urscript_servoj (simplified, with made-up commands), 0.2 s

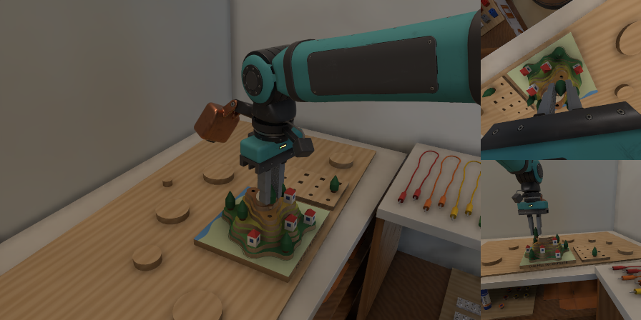R joints -2 1 106 0 73 -7, 656 24 94, 0 0 -100, -16 99 0, 20. Camera 184 407 503, 73 -49 -49, -56 -83 -1
servoj([-0.0406, 0.0171, 1.8433, -0.0038, 1.2804, -0.1163])
rq_move(209)

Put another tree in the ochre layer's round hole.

servoj([-0.0441, 0.0180, 1.8594, 0.0000, 1.2632, -0.1136])
rq_move(218)
